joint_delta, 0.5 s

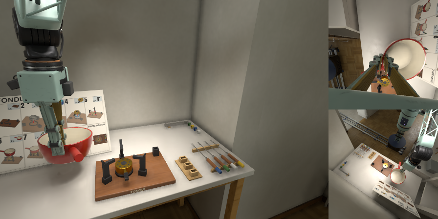R joints -19 66 51 1 62 -62, 1029 341 891, 1 2 -100, 99 -17 1, 8. Torso joints 161. Camera 462 223 1200, 87 -36 -34, -37 -93 3

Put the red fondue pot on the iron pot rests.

R515496482488528694492
